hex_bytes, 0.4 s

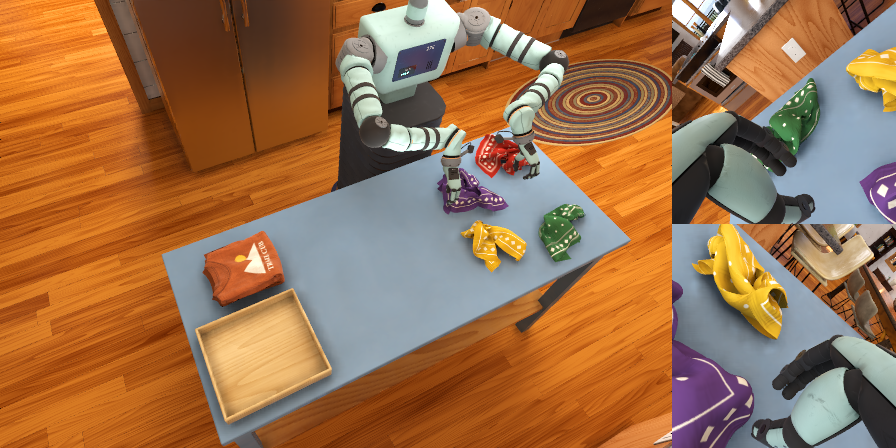R 424 1194 946, 0 100 0, 9 0 -100, 30, tips 13 18 105, 17 61 105, 4 61 105. L 652 1115 986, 0 100 0, -67 0 75, 28, tips 13 -19 104, 18 -58 105, 4 -60 105. Base. Camera 2098, 2 82 57, 100 -3 0

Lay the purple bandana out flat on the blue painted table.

80180094B800800800A0380080080080080080080080080080F8078567F181079BA2580083A80A8007CC8087F37E9808800800800
